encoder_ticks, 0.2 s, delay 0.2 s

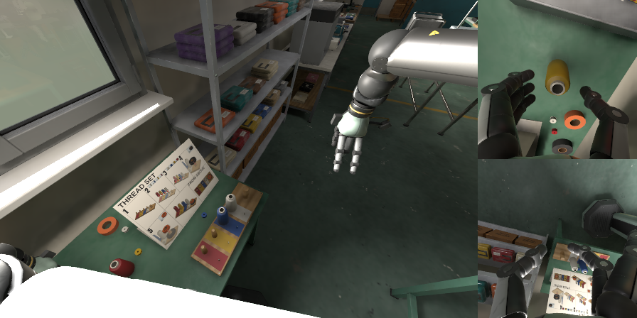R joints 120 31 -123 85 -74 25 -40, 606 -246 1222, 3 0 -100, -100 0 -3, 34, tips 0 -27 145, 23 103 129, 0 25 147, -23 102 130. L joints 76 113 -126 101 -42 -3 -26, 127 632 922, -1 0 -100, 18 98 0, 75, tips 0 47 145, 23 -45 147, 0 -45 147, -23 -45 147. Torso joints 922. Base. Camera 131 16 1646, 66 11 -75, 16 -99 0
3409,2405,644,3014,1202,2331,1592,34,0,-27,145,23,103,129,0,25,147,-23,102,130,2913,3338,618,3197,1573,2015,1751,75,0,47,145,23,-45,147,0,-45,147,-23,-45,147,922,0,0,2048

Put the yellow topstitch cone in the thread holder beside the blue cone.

3409,2406,644,3015,1202,2330,1592,34,0,-27,145,23,103,128,0,25,147,-23,103,129,2883,3233,505,3132,1724,2037,1801,74,0,47,145,23,-45,147,0,-45,147,-23,-45,147,922,0,0,2048
